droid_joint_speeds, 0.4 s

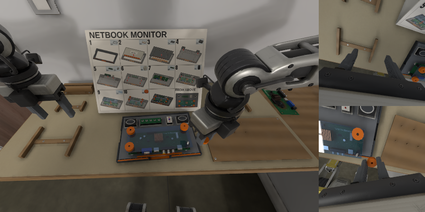R joints 110 38 -109 131 -82 75 -122, 304 -111 933, 0 0 -100, 53 -85 0, 24. L joints 127 79 -122 124 -82 89 52, 338 326 964, 0 0 -100, 15 -99 0, 70. Torso joints 382. Base. Head 4 47. Camera 119 5 1255, 68 5 -73, 7 -100 0

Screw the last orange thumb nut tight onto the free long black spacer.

[-0.09, -0.27, 0.21, -0.14, 0.08, 0.08, -1.06, 0.88, 0.00, 0.00, 0.00, 0.00, 0.00, 0.00, 0.00, 0.36, 0.000, 0.000, 0.000, 0.000, 0.00, 0.00]
